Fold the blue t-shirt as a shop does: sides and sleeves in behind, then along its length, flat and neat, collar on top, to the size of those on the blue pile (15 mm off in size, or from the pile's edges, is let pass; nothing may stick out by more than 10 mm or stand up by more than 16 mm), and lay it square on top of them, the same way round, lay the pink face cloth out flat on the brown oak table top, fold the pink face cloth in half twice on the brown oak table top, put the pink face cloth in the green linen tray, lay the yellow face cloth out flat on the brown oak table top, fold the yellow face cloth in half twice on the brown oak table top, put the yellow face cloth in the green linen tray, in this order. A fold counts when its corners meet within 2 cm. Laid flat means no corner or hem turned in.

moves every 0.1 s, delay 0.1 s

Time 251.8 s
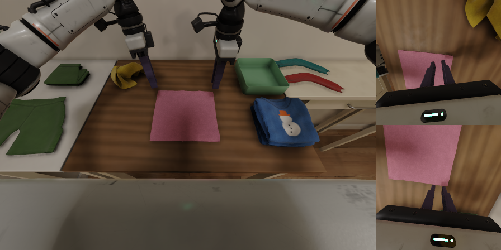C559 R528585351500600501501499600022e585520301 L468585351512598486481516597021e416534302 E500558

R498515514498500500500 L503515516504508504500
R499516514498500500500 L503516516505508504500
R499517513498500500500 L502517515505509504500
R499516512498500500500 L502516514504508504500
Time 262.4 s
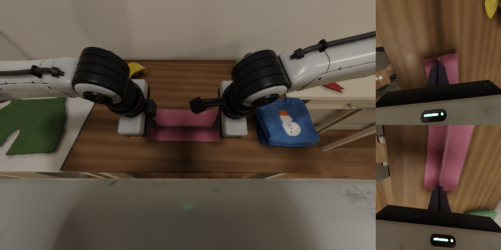C559 R527594307501595530501470595002e600519294 L470594308500595530501470595003e396537291 E500558

R500509488 L500509488
R500509488 L500509489
R500509489 L500508489
R500507490 L500507490
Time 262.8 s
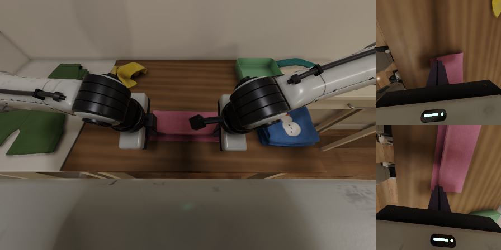C559 R527598302501595532501468595002e599521296 L470598303500595532501468595003e396540291 E500558

R501504494 L500504494
hold
hold
R500500500 L500500500
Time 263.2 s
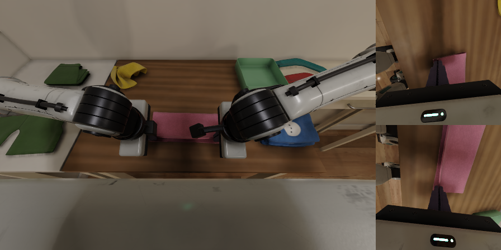C559 R527600299501595532501468595002e598522296 L470600300500595532501468595003e397541291 E500558

hold
R500502498 L500502499
R500503497499500500500 L500503497499500500500
R500503496 L499504496
R500503496499500500510 L499504497499500500510
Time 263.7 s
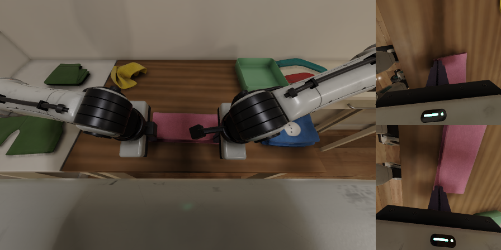C559 R527601298501595531501469595002e598523296 L470601299500595531500469595003e397542291 E500558

R501503497499500500506 L499502498499500500506
R501502499
hold
R500500500500500500497
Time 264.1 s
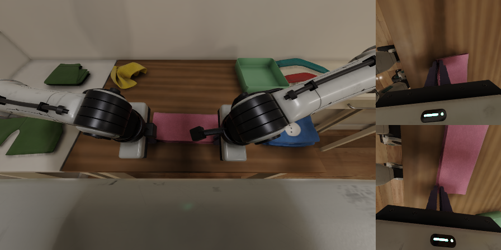C559 R527602297501595530501470595007e598523296 L470602299500595530500470595007e396542291 E500558

hold
R500500500500500500505
hold
hold
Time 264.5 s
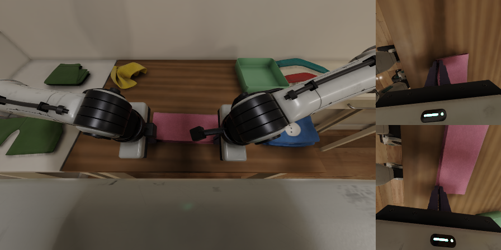C559 R527602297501595530501470595004e598523296 L470602299500595530500470595007e396542291 E500558

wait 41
R500500500500500500507 L500500500500500500507
hold
hold
hold
hold
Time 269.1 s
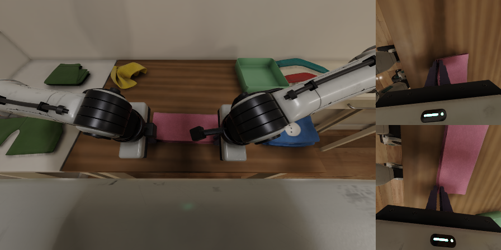C559 R527602297501595530501470595014e598523296 L470602299500595530500470595014e396542291 E500558

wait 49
R500499500 L500499499
R500498497498500500500 L500498497499500500500
R500497494497500500500 L501497495498500500500
R500497494497500500500 L501497494497500500500
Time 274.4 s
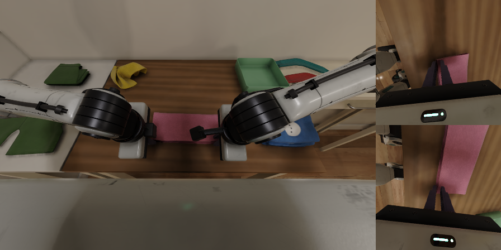C559 R527601297501596529501471596014e598523296 L470601298500596529500471596014e396542291 E500558

R500497494497500500500 L500497493497500500500
R499497493497500500500 L500497493497500500500
R499496494497500500500 L500497494497500500500
R500493496497500500500 L500493496497500500500
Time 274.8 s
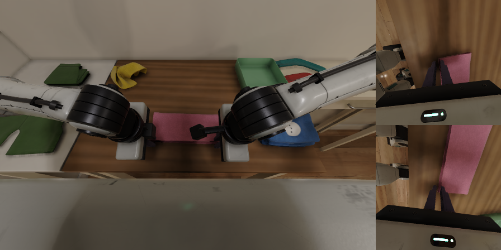C559 R527600294501597524501476597014e598522296 L470600295500597525501475597014e397541292 E500558

R501489498498500500500 L500488498497500500500
R500487499498500500500 L500487499
R500487499498500500503e501489497 L500487500498500500500
R500487500498500500500 L500487500497500501500
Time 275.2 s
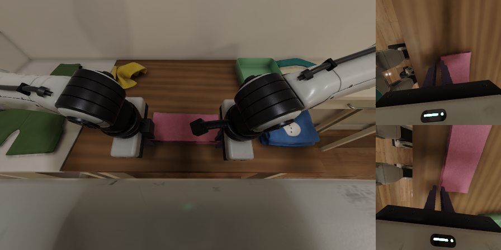C559 R527595293500598521501479598014e599518295 L470595294500598521500479598014e397538292 E500558

R500486500497501500505 L499487500497500501503
R503486505497504500500 L494487503497500500500
R507487509497506501503 L488487507497500500505
R508488511497508501500 L485487509497500500500
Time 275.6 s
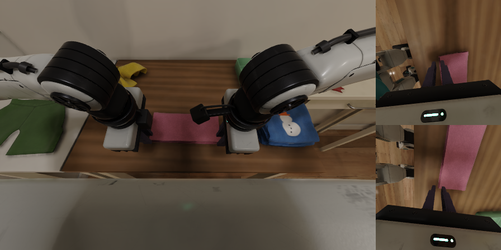C559 R528589294501599517505483598022e602516292 L468589295499599517501483599019e394535290 E500558

R508488511497508501503 L485487509498500500500
R507487511498508501500 L485487509498500500500
R508487512498509501503 L486487509497500500503
R508487512497509501500 L486487510497500500500
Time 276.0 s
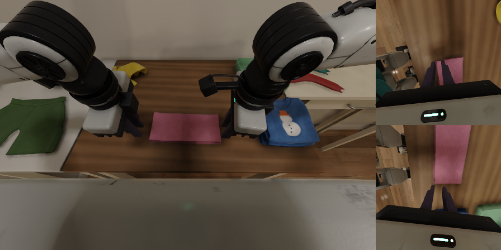C559 R531584298501599513516487598025e606515290 L463584298500599513501487599019e389533286 E500558

R507488511497508501500e503499496 L486489509497500500500e491492491
R504493506e503497497 L491493505
hold
hold
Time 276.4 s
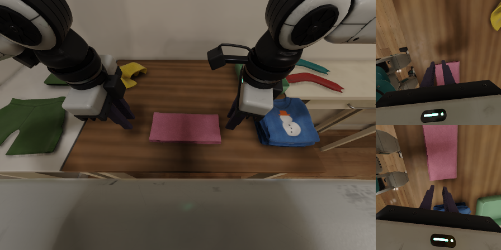C559 R534579303500600509526491596028e608514288 L457579302500600509501491600022e386530283 E500558

hold
R490500503500506500500 L489497501500497500500
R480500506500511500500 L477494502500493500500
R476501507500512500500 L472493503499492500500
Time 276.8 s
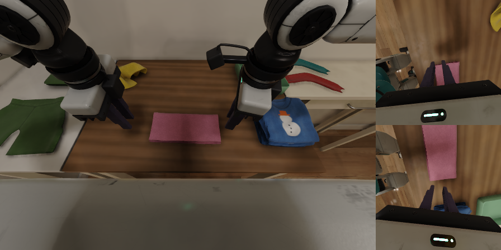C559 R532579303501600509530491595028e606513289 L455579302500600509499491600022e384530281 E500558

R477501507500512500500 L473492502499493500500
R478501507500512500500 L474492502499493500500
R478501506500512500500 L473493503499492499500
R478502506500512500500 L473493503499492499500
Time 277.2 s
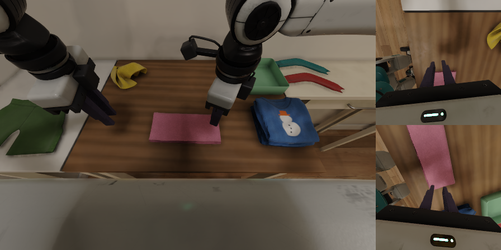C559 R522580306503600509547491588028e595512296 L443575303499600508488492599022e377530272 E500558

R478502505500512500500e477495508 L473493502499493500500
R479502505500512500500 L473492502500493500500
R479502505500512500500 L473492502500492500500
R479503505500512500500 L474493503499492500500
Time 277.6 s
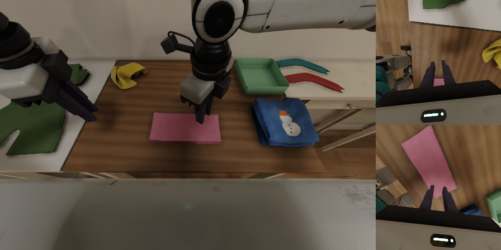C559 R511581309505600507564491576028e581510300 L430571304500600507474493596022e370529260 E500558

R479503504500512501500 L474493503499493500500
R479503503501512501500 L473493503499493500500
R479503503501511500500 L473492502499492500500
R479503503500511500500 L473493502499492500500
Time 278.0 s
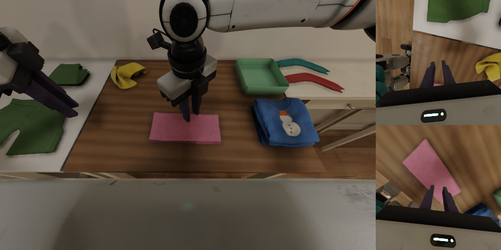C559 R502582310506600506577491563028e571510302 L418568306500600505463495593022e367529253 E500558

R479503502500512500500 L474493503500493500500
R480504501500512500500 L474493502500493500500
R480505501500512500500e479499500 L475493502499493500500
R480506501500512500500 L485496502499495500500
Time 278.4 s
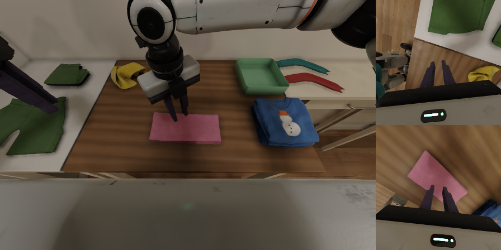C559 R493584311508600504587491548028e560511303 L406565307500600504453496588022e366529248 E500558

R480507502500512500500 L495499500
R480509501500512501500
R480511501500512501500 L500500500
R480512501500512500500
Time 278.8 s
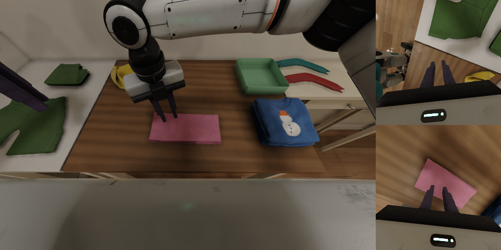C559 R484587312509600502595491530028e551513303 L404564307500600504450497587022e366529248 E500558

R480513500501511500500
R481513500501511500500
R481514500500512500500
R481514500500512501500
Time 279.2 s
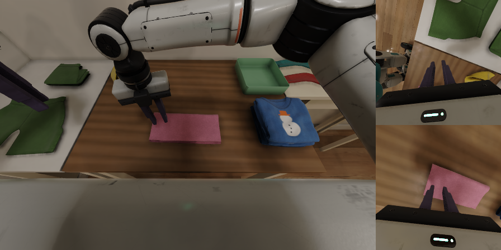C559 R475593312510599501599490512028e541517302 L404564307500600504450497587022e366529248 E500558

R483513500500511501500
R490508500500507500500
R496503500
hold
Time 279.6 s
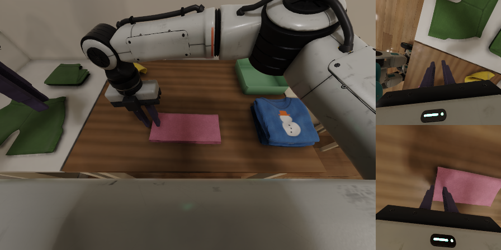C559 R469598312510599499599490499028e536520301 L404564307500600504450497587022e366529248 E500558

hold
R500503500e500496499
R499506500e499498499
R499507500e498503500
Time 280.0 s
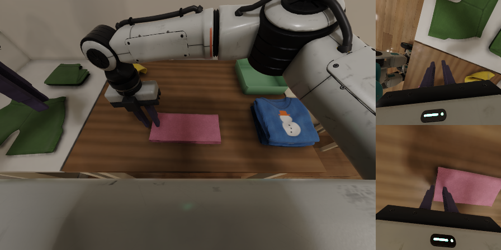C559 R469598312510600499600490499028e536519300 L404564307500600504450497587022e366529248 E500558

R499508500501500500500e499504500
R499508500 L500500500
R499507500
hold
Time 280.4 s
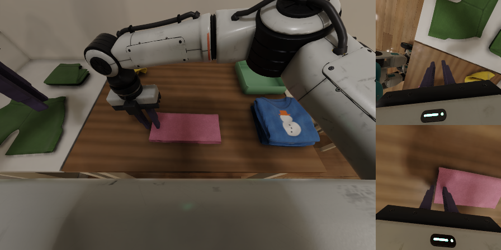C559 R469601312510600500600490499028e535521300 L404564307500600504450497587022e366529248 E500558

hold
hold
R500501500
R500503500
R501504500
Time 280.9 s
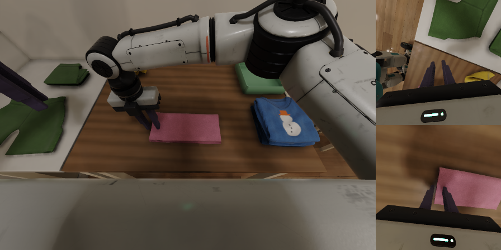C559 R468602312510600500600490499028e535521300 L404564307500600504450497587022e366529248 E500558

R501504501
R501505501
hold
hold
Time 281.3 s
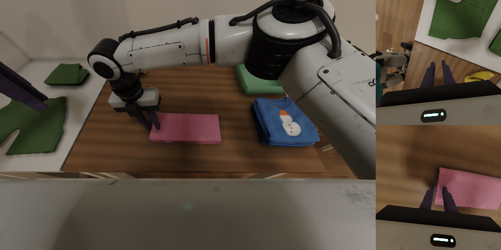C559 R468603312510600500600490499028e535522301 L404564307500600504450497587022e366529248 E500558

hold
hold
R501504500500499500500
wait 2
R501504501500500500495
R502504501
R503504501500500500491
hold
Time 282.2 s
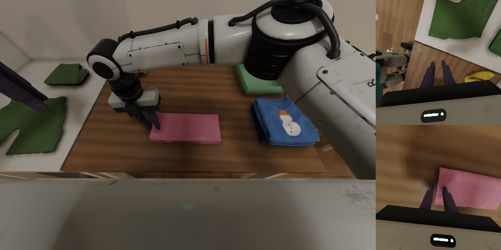C559 R469603312510599500599490500027e535522301 L404564307500600504450497587022e366529248 E500558

R503504500500500500486
R502504500
R503504500500500500492
R503504500500500500492
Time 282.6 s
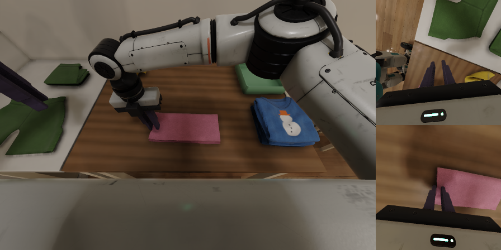C559 R469603312510599500599490500016e536522301 L404564307500600504450497587022e366529248 E500558

R504505500
R504504500
R504504500500500499495
R504504500500500499495
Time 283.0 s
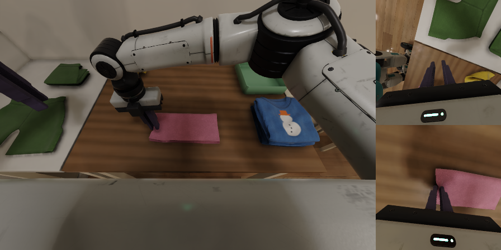C559 R470602312509600501600491500007e537521301 L404564307500600504450497587022e366529248 E500558

R504505500
hold
R503504500
hold
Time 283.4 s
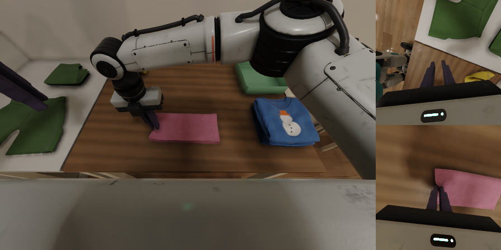C559 R470602312510600501600490500007e537521301 L404564307500600504450497587022e366529248 E500558

hold
hold
R502504500
R502504500499500500500
hold
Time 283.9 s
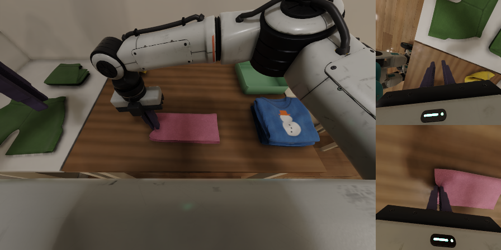C559 R471602312510600501600490500006e537521301 L404564307500600504450497587022e366529248 E500558

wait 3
R502504500
R503500500
R505495500
R505492500500500499490
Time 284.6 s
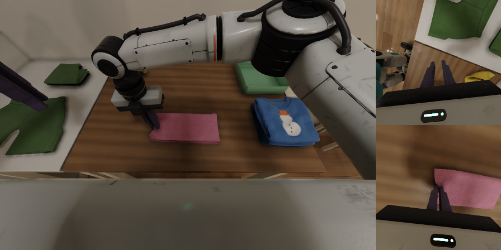C559 R471601312510600500600490500005e538520301 L404564307500600504450497587022e366529248 E500558

R504489499
R503488500
R504489500
R503494500
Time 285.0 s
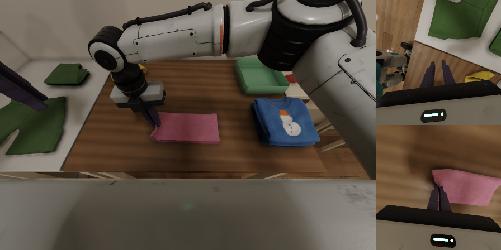C559 R473597312510599500599490500004e540518302 L404564307500600504450497587022e366529248 E500558

hold
hold
hold
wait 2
R503496500500500502500
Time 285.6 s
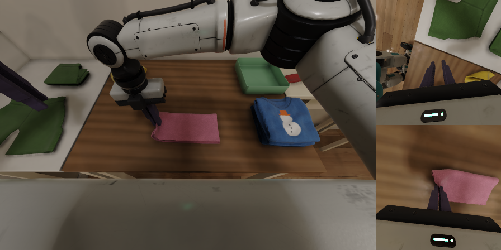C559 R474596312510599500599490500004e540518302 L404564307500600504450497587022e366529248 E500558

R506492500500500503500
R508490500500500503500
R509490500500500503500
R510490500500500503500
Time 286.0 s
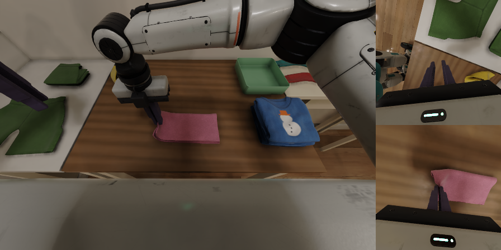C559 R476593312507600501600493500004e545516303 L404564307500600504450497587022e366529248 E500558

R510490500499500503500
R511490499499500504500e520492501
R512489499500500504500
R513489500500500504500
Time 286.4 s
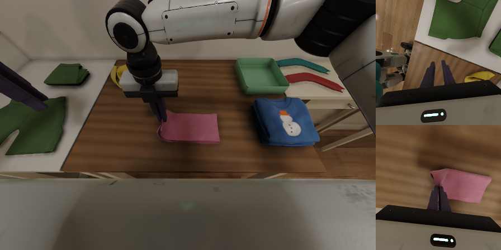C559 R480588312501600500600499500004e554513303 L404564307500600504450497587022e366529248 E500558

R513490500499500504500
R513490500499500504500
R514491499500500504500
R515493499500500505500
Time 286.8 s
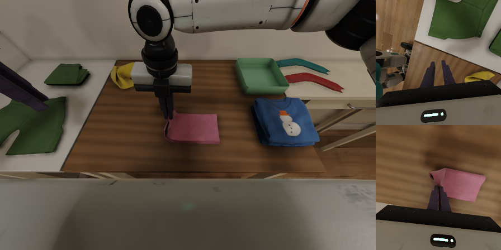C559 R486584312495600500600505500004e564512303 L404564307500600504450497587022e366529248 E500558

R516494500500500505500
R517495500499500505500
R518496499499500504500
R518498499500500504500
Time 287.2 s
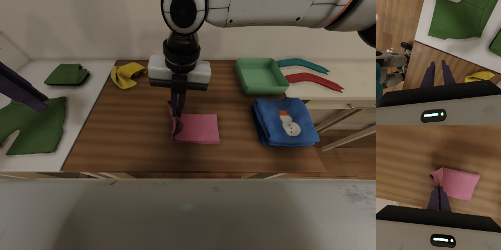C559 R493581312487599500599513500004e576512302 L404564307500600504450497587022e366529248 E500558

R518499499500500505500
R517501499500500505500
R517504500500500505500
R517506500500500505500e526507490
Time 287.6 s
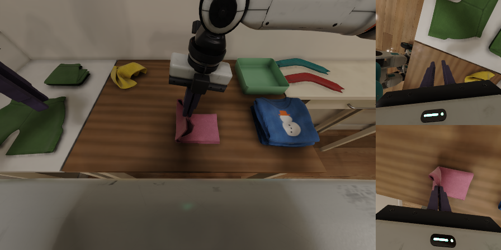C559 R502581311479598501598521500004e592516298 L404564307500600504450497587022e366529248 E500558

R517509499499500505500e525507489
R516510499499500505500e524510489
R515510500500500505500
R514509500500501504500
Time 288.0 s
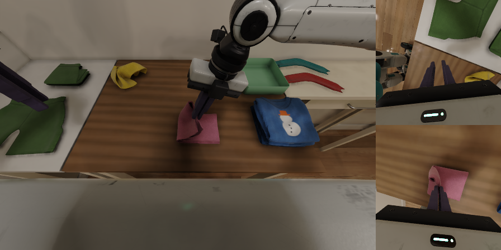C559 R509584311473596500596527500004e600518294 L404564307500600504450497587022e366529248 E500558

R514510499500501504500
R513511499500500504500
R513511500500500505500
R512510500500500505500
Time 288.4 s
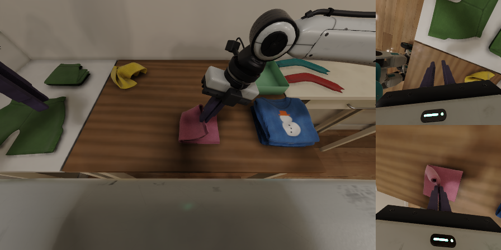C559 R515589311466594500594534499004e609524289 L404564307500600504450497587022e366529248 E500558

R512510499500500504500
R512510499500500503500
R511509500500500503500
R511509500
